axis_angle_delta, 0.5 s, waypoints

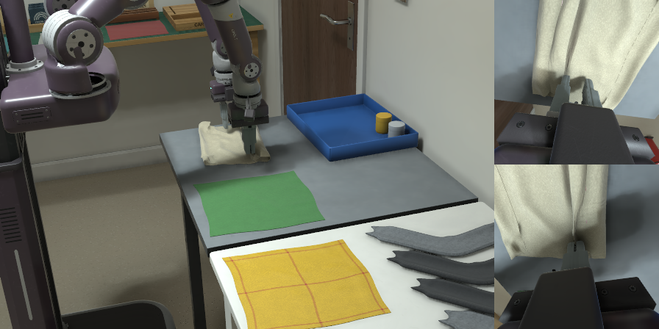R 458 -67 32, 0 5 -100, 100 -3 0, 2. L 453 113 32, 1 -4 -100, -100 2 -1, 23. Base. Camera 70 -1647 766, 21 88 -43, 97 -25 -5

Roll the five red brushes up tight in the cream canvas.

right position: 0.0 0.0 0.1; rotation: 0.97 0.25 -0.02 0.2; gripper: 1.7
left position: 0.0 0.0 -0.1; rotation: 0.49 0.57 -0.66 0.8
base: 0.1 0.0 0.0
